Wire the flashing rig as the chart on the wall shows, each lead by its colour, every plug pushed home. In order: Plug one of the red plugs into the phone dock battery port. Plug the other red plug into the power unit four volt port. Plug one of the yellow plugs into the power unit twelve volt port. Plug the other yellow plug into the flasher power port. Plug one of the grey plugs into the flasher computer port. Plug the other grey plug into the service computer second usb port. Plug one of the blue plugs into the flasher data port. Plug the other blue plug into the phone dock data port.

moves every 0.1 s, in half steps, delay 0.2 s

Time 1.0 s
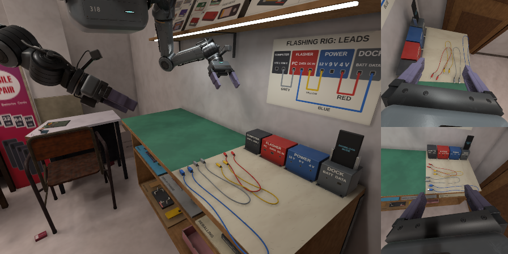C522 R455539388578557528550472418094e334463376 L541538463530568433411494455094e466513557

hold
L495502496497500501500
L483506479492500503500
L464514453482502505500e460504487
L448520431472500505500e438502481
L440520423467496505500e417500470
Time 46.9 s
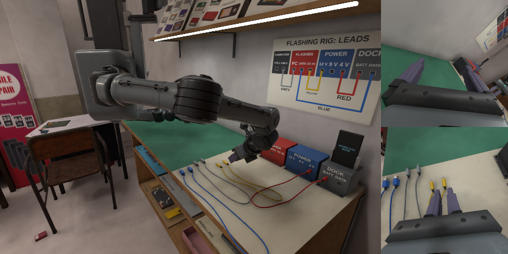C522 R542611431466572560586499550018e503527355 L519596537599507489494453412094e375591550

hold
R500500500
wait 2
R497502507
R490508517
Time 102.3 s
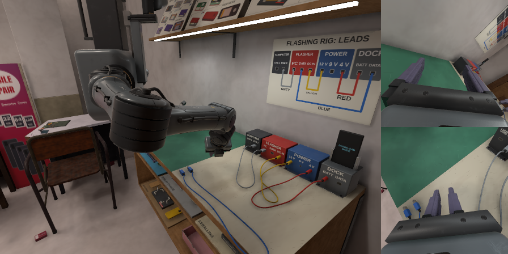C522 R519604430493574567599499512019e474530329 L519596536599507489494453412094e375591550

R438510457499464502500
R455516469500470500500
R471522481500476500500
R485522489497484501500
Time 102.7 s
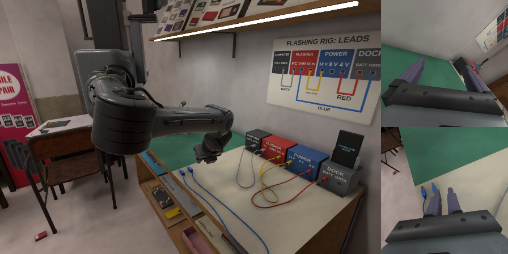C522 R505606420475574562593499537019e470529327 L519596536599507489494453412094e375591550

R494518495497490501500
R497512497500494500500
R498510499500496500500
R500506500500496500500
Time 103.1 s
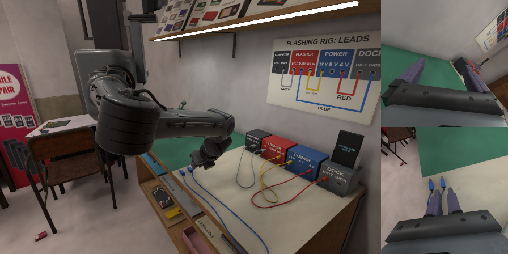C522 R502610418468574559588500548019e473530328 L520596537599507489494453412094e375591549

R500504500
R500504500
hold
hold
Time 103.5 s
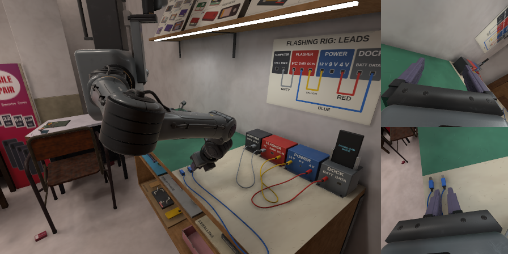C522 R502611418467574558587500549019e474531329 L520596537599507489494453412094e375591549

hold
R494502504497498501500
R485504509497498503500
R474504519497500507500e513496506
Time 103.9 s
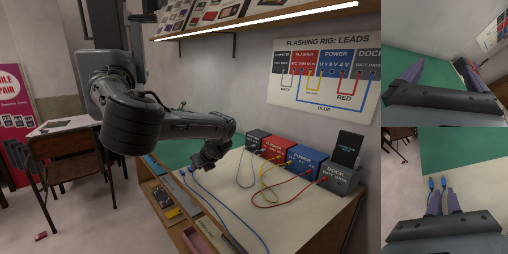C522 R501612418467575558587500550019e474531329 L519596536599507489494453412094e375591549

R464506526495502511500
R464510526493502510500
R469514521496500509500
R481516513498500505500
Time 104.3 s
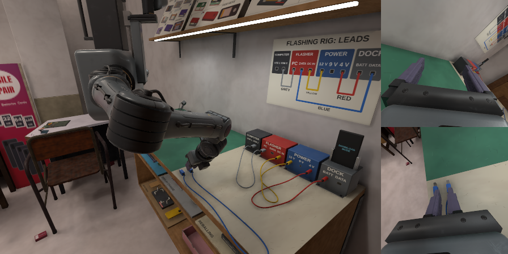C522 R494614424461574555587509549019e477531331 L519596537599507489494453412094e375591549

R494516504
R498510499
hold
R500504500
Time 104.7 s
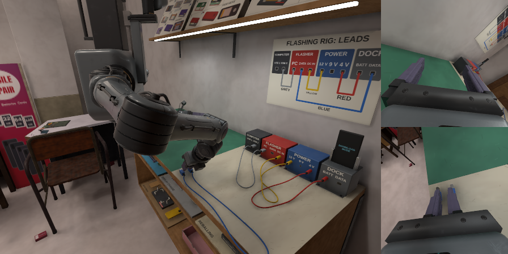C522 R492616425460574554586510549019e479532332 L520596536599507489494453412094e375591549

R504502502
R507502503
R509500504501500498500
R511502505505500489500
R515504507510500478500
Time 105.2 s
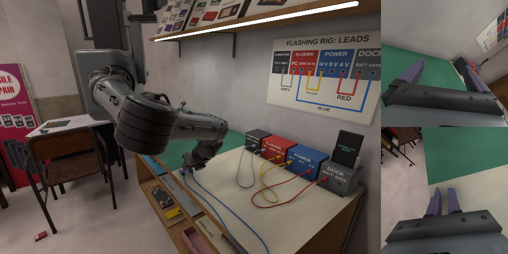C522 R493615425460574555586510549018e479532332 L519597536599507489494453412094e375591549

R515508507514502473500
R513512506514502473500
R509516504514500473500
R507514503513500475500
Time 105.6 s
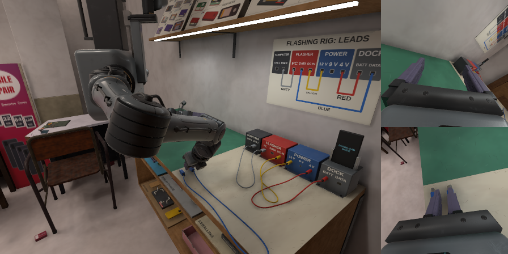C522 R496616427474574562587490549019e473533329 L520596537599507489494453412094e375591550

R506508505509500484500
R512504508
R516504509
R514506508
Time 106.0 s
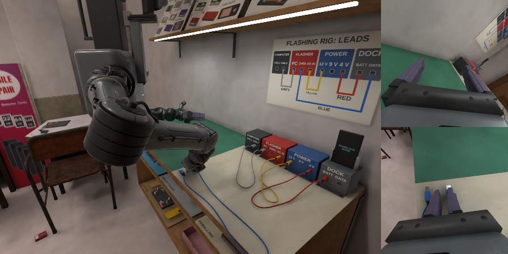C522 R497617428482572567584476548019e469534327 L519597536599507489494452412094e375591550

R510508507
R505508504
R504504502
hold
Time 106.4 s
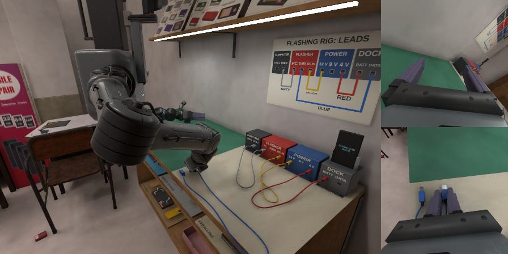C522 R500619429482572567584476548019e471535328 L519596537599507489494453412094e375591549

hold
R500500500500500500496
hold
hold
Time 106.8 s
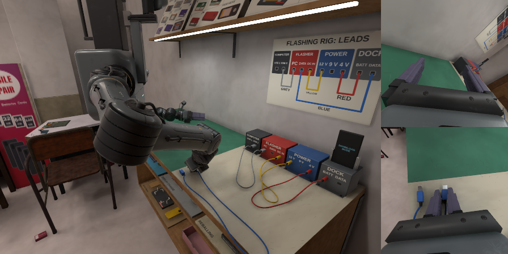C522 R500619429482572567584476548019e472535328 L519596536599507489494453412094e375591549

hold
R500500500499500502500
R502502501493500510500
R502502501487500520500
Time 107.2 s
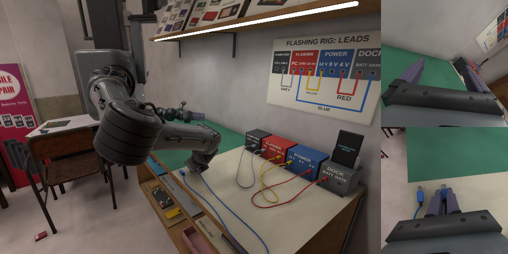C522 R500619429482572567584476548016e472535328 L519596536599507489494453412094e375591549

R504504502484500526500
R504504502484500526500
R502506501491502516500
R499506502498500505500
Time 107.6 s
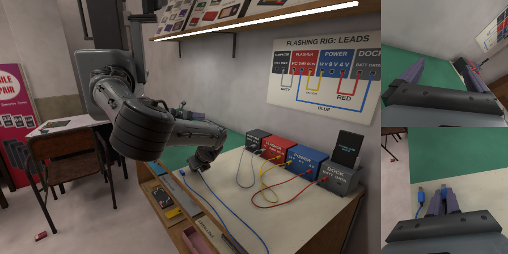C522 R500619429470574560587494550016e481535334 L520596537599507489494453412094e375591549

hold
hold
R498504499500502500492
R498504499500502500492
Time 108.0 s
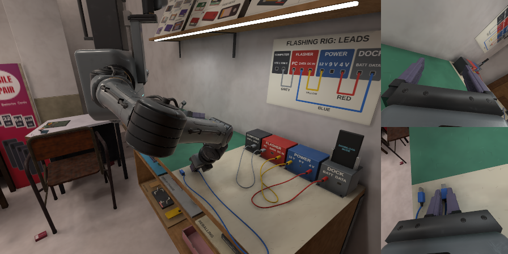C522 R501620430467574558587500550016e482535335 L520596536599507489494453412094e375591549

R498504499500500500492
hold
hold
hold
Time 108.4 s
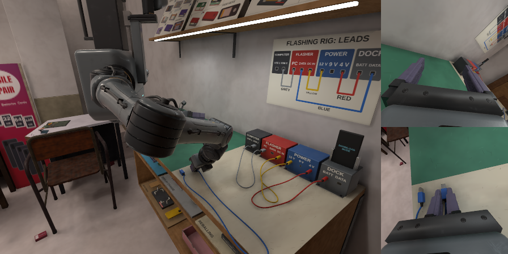C522 R501620430467574558587500549015e482535335 L520596536599507489494453412094e375591549

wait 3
R498492499
R500478500498502499500
R501458503501512498500e481478483
R505444502501522498500e461476474
R518446504500530500500
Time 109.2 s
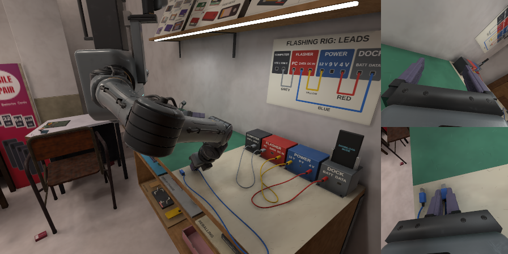C522 R501616430468575558588500548015e480532333 L519596537599507489494453412094e375591550

R532458506502534501500
R553474508502536501500
R564486509500536500500
R572492510500536500500
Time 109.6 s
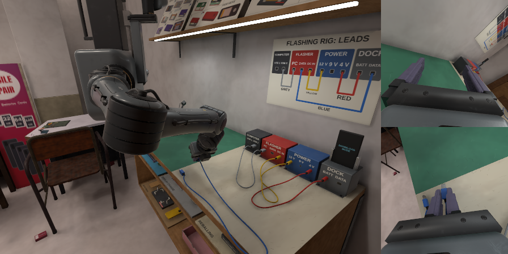C522 R506606431483574565597500526015e474530329 L519596536599507489494453412094e375591550

R577496510500538500500
R577498510501538498500
R577498510501536498500
R577496508500536500500e522500514
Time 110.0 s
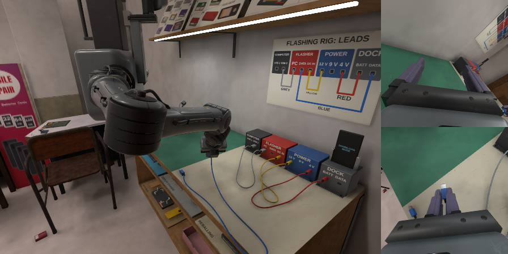C522 R522604433501574567600501498015e476531330 L519596536599507489494453412094e375591549

R577496508500538500500e526496516
R577496508501538498500
R576498507501536498500
R576496506498536499500
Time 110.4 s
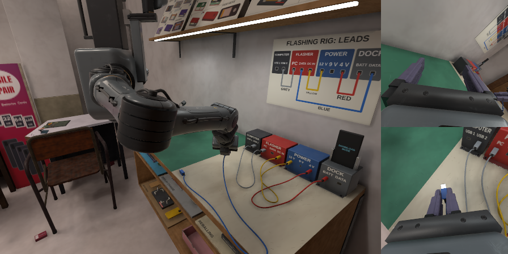C522 R539604435520574564595501470015e481532334 L520597536599507489494453412094e375591549

R576496507498536499500
R576496507500536500500
R575498505500538500500
R575498505500538500500
